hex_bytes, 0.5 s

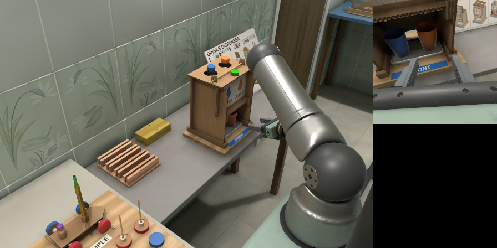R 277 787 1113, -58 35 74, 79 0 61, 59. Base. Camera 881, 0 58 82, 100 0 0

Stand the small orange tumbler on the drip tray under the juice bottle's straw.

done
